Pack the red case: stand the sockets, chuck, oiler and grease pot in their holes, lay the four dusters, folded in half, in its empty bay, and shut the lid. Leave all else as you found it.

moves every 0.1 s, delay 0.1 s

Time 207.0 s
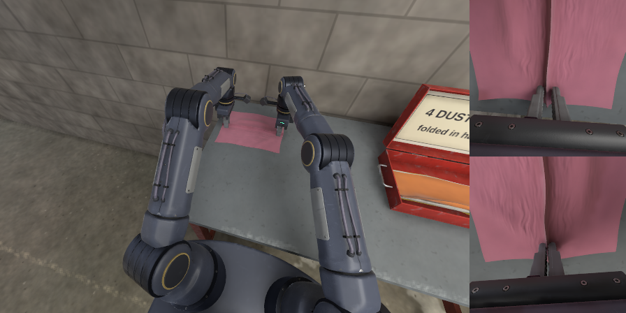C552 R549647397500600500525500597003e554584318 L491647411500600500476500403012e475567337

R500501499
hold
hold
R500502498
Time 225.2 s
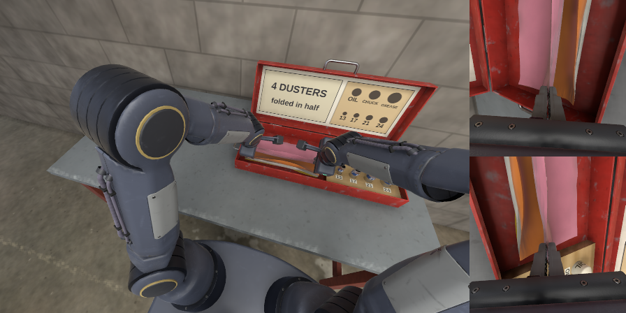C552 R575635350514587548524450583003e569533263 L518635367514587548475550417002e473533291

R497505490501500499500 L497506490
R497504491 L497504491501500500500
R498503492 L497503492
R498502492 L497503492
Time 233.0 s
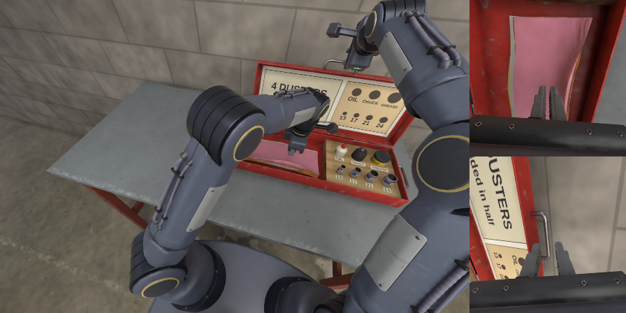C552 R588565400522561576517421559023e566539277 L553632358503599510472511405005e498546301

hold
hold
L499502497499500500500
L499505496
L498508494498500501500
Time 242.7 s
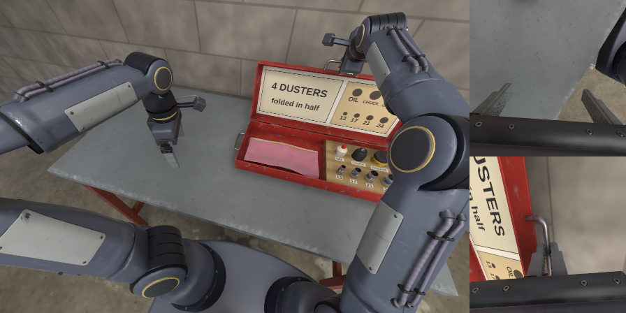C552 R591573408522562575518422560009e568545287 L459605338500600500507500400110e421539270

R499497493
R499497493499500499500
R499497493
R499497493
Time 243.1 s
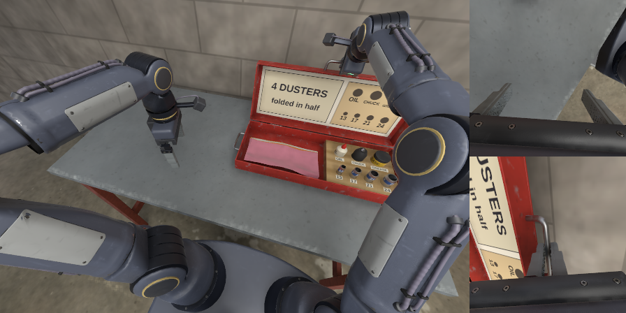C552 R591573406522563575518422560009e568543285 L459605338500600500507500400110e421539270

R499497493499500500500
R499497493
R499497493
R499497493499500499500
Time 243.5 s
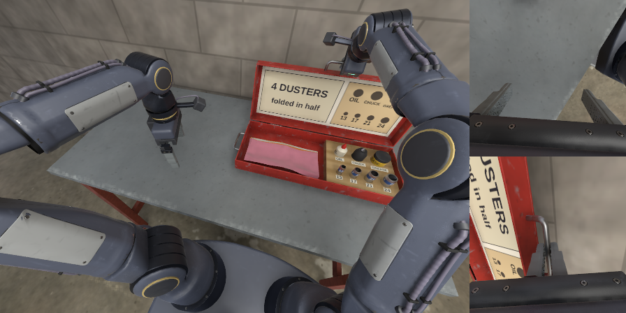C552 R590572404522563574518423561009e567542283 L459605338500600500507500400110e421539270

R499497493
R499497494
R499497493499499500500
R499498493
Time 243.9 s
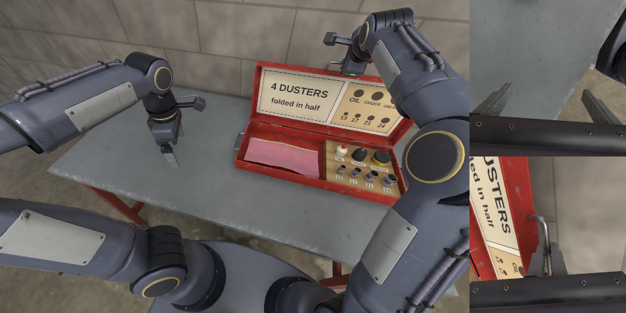C552 R589572402522564573518423561009e567541281 L459605338500600500507500400110e421539270

R500498494
hold
hold
hold
R499498493499501499500
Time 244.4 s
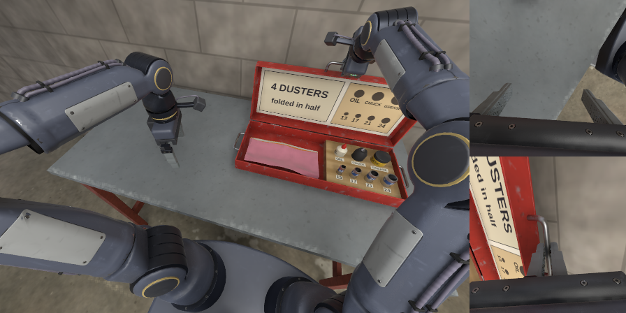C552 R589571400521565573518424562009e568540280 L459605338500600500507500400110e421539270

R498498487498501499500
R496497482497500499500
R495498479497500500500
R494499476497500500500
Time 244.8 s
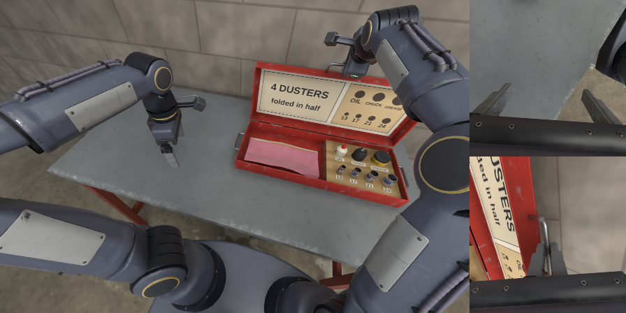C552 R588571396522566572519425563009e567538276 L459605338500600500507500400110e421539270

R494500473496500500500
R493501472496500501500
R493502472496500501500e499493479
R493504471496500501500
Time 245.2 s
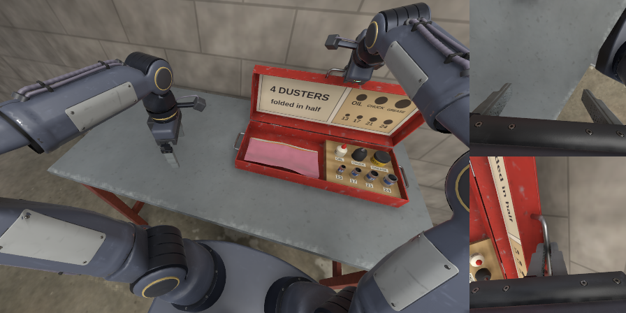C552 R585570386522569569520428566009e568535267 L459605338500600500507500400110e421539270

R493505471496500500500
R493506472496500500500
R494507473496500501500
R494509473496500501500
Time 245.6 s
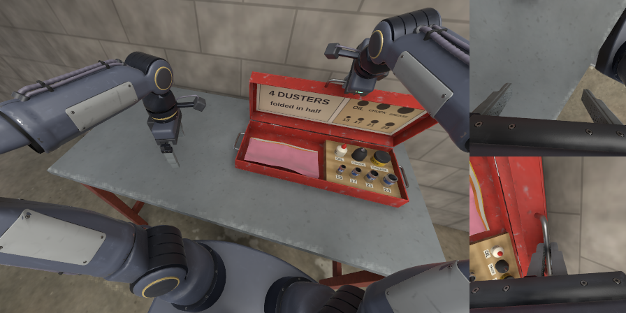C552 R581572374521573565521431570009e569532257 L459605338500600500507500400110e421539270

R494510473497500501500
R494511473497500501500
R494512474496500501500
R495512475496500501500
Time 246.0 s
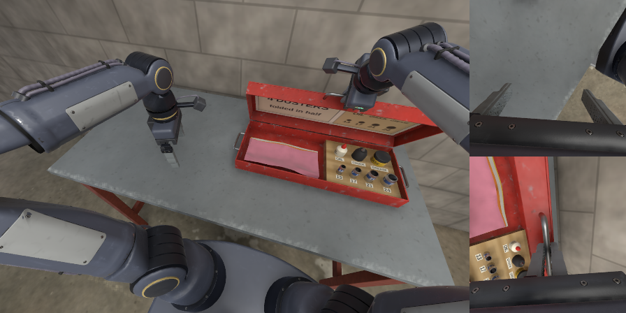C552 R578577362520576562521435573009e573531248 L459605339500600500507500400110e421539270

R495512477497500501500
R496512479498500501500
R497511482498500501500
R498509486498500501500
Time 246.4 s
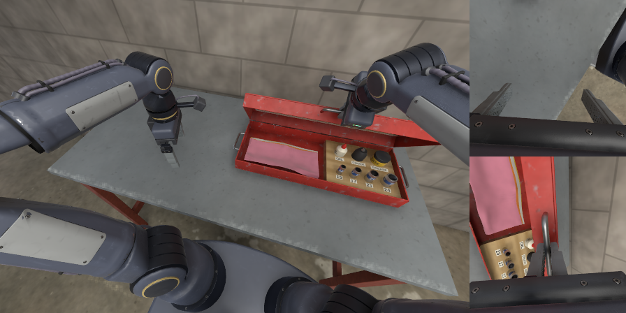C552 R575583353519579558522439576009e577532241 L459605339500600500507500400110e421539270

R498507489498501500500
R500503493499501500500
hold
hold
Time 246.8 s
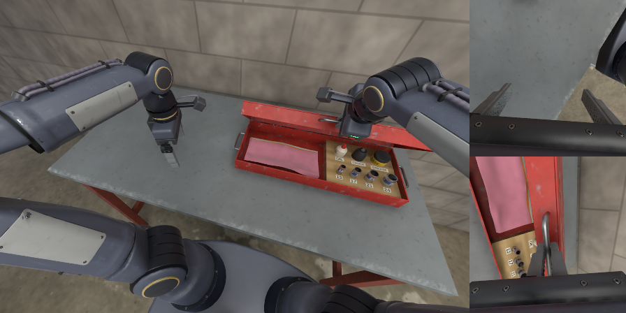C552 R574586348518581556522441577009e579532238 L459605339500600500507500400110e421539270

hold
R500501497500500501500
R499505493500500502500
R498509489499501502500
R497512487498501502500
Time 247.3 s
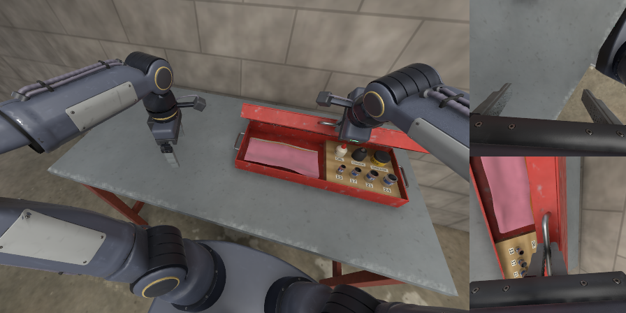C552 R574588346517581556522441578009e580532237 L459605339500600500507500400110e421539270

R496515485498501501500
R496518484498501501500
R496520484497501502500
R496521484497501502500
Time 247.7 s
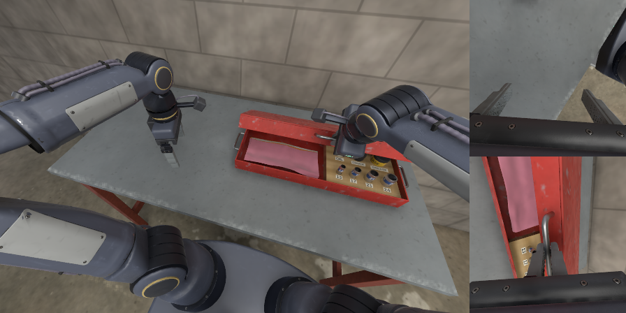C552 R571596339517583553523445580009e582533234 L459605339500600500507500400110e421539271

R496523484497501502500
R496523486497501502500
R497523487497501502500
R497522489498501502500
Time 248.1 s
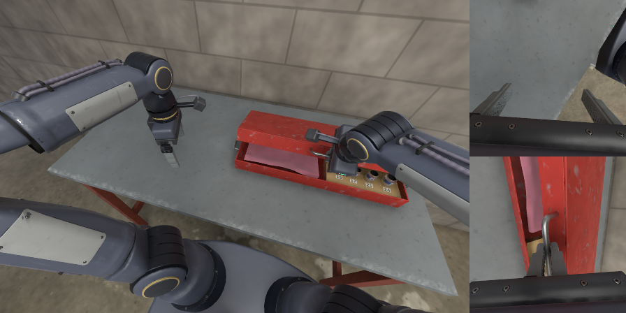C552 R570607333516586548524449583009e583534233 L459605339500600500507500400110e421539271

R497522490498501502500
R498520492498501502500
R498518494498501502500
R499516495498501502500
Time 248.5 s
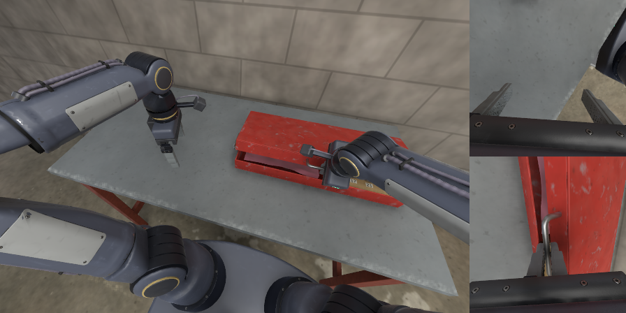C552 R569615329514588546524452584009e582533234 L459605339500600500507500400110e421539271

R499514496498501502500
R499512497
R499509498499501501500
R499506498
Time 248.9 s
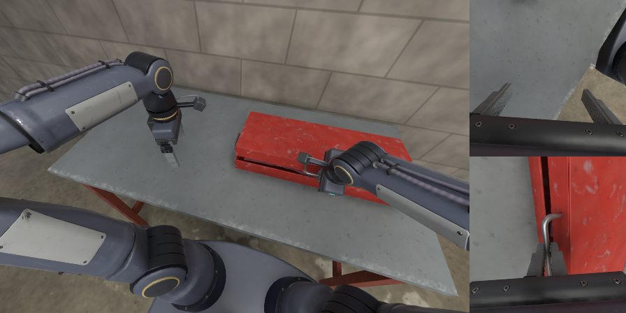C552 R568623327513589543525455586009e581533236 L459605339500600500507500400110e421539271

R500503499
hold
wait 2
R499500500500502501500
R499502499500502502500
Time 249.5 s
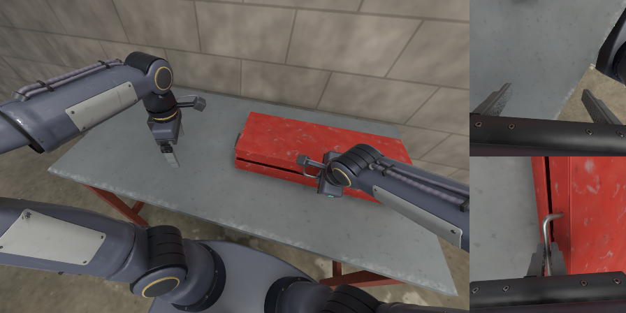C552 R568625327513590542525456586009e580533237 L459605339500600500507500400110e421539271

R498502499
R499502499500502502500
R499502499
R499502499
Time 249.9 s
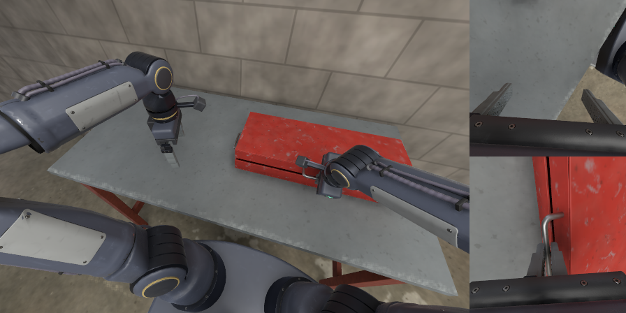C552 R568626326513590541525457587009e579532238 L459605339500600500507500400110e421539271

R499503499
R499503499
R499502499
R499502499
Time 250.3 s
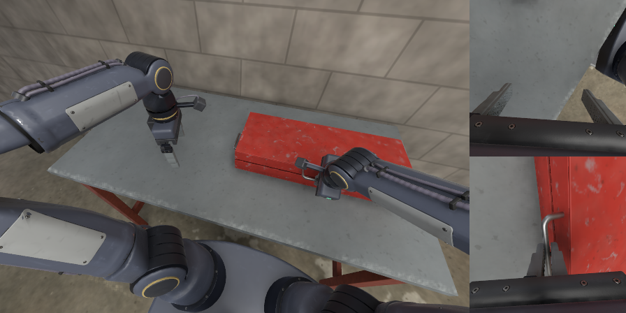C552 R568628326513590541526457587009e579532239 L459605339500600500507500400110e421539271

R498502499499502502500
R498502499
R498502500
R498502500
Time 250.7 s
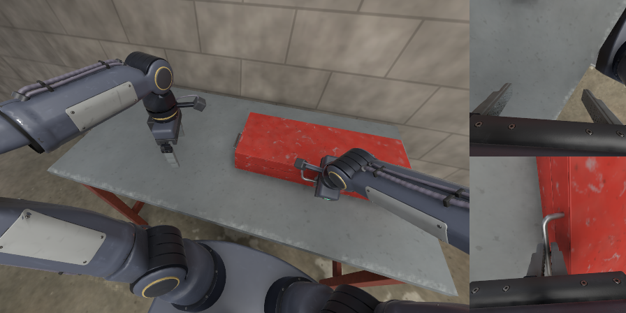C552 R567629326513591540526458587009e578532240 L459605339500600500507500400110e421539270

R499503500e495499503
R498505499
R499499500500500501500
hold
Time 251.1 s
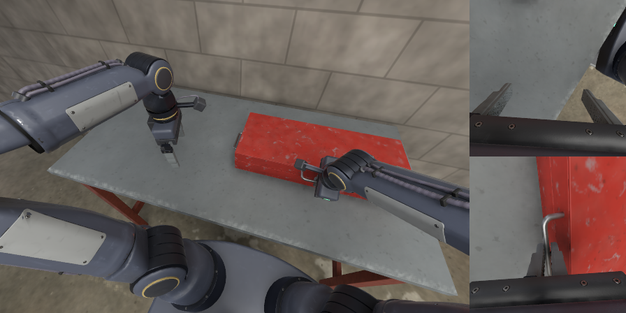C552 R568630326513590541526457587009e577532241 L459605339500600500507500400110e421539271

hold
R499499500500502501500
hold
hold
